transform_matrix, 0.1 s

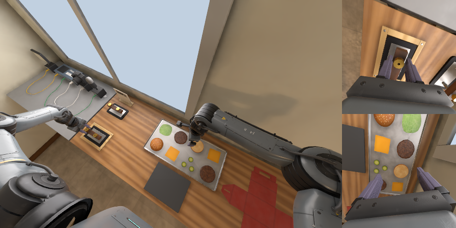R 459 25 249, 3 7 -100, 94 34 5, 94. L 190 748 88, 0 0 -100, 99 13 0, 36. Base. Camera 218 31 908, 42 23 -88, 47 -88 0
right matrix: -0.346 0.938 0.027 0.459 0.936 0.344 0.071 0.025 0.058 0.050 -0.997 0.249; gripper: 0.094
left matrix: -0.125 0.992 0.004 0.190 0.992 0.125 -0.002 0.748 -0.002 0.004 -1.000 0.088; gripper: 0.036
base: 0.000 0.000 0.000

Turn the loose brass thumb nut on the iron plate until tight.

left matrix: -0.548 0.837 0.004 0.190 0.837 0.548 0.000 0.748 -0.002 0.003 -1.000 0.088
